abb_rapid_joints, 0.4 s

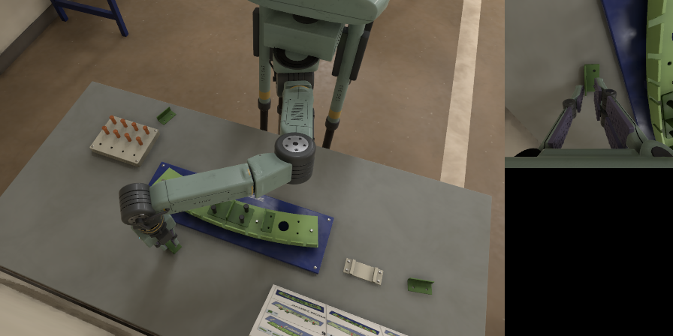R joints -22 106 89 75 75 95 60, 800 -168 915, 0 1 -100, -92 39 1, 18. Torso joints 603. Base. Camera 985 176 1823, -45 -20 -87, -36 93 -3
MoveAbsJ [-22.1,105.9,89.0,74.6,75.0,95.5,59.6], vmax, fine, tool0;
g_MoveTo 18.0;
Set_torso [603.1];
Set_base [0.0,0.0,0.0];

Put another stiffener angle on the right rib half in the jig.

MoveAbsJ [-20.6,105.2,89.5,73.5,75.3,94.7,58.2], vmax, fine, tool0;
Set_base [-0.1,0.0,0.0];
